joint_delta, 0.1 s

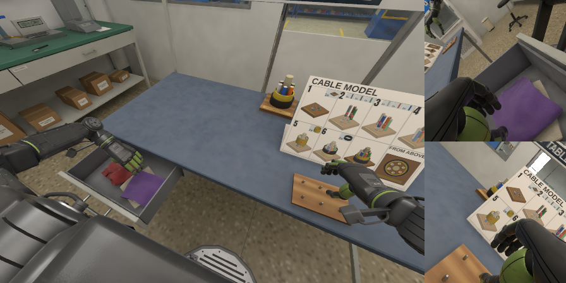R joints 75 77 -90 141 25 -52 69, 423 -205 899, 32 10 -94, 90 28 34, 43, tips 15 18 124, 21 76 125, 4 76 125, -12 76 122, -28 78 109. L joints 1 79 -22 74 128 -87 -120, 289 475 748, -1 -17 -99, 10 98 -17, 27, tips 15 -26 124, 21 -68 125, 4 -68 125, -13 -68 122, -27 -70 110. Torso joints 351. Base. Head 22 48. Camera 93 31 1318, 62 25 -74, 37 -93 0

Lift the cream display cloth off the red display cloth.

R500500500500500500500499t500499500i500500500m500501500r500500500l500500500 L464536508533527538516499t500499500i500500500m500500500r500499500l500499500 B500500500
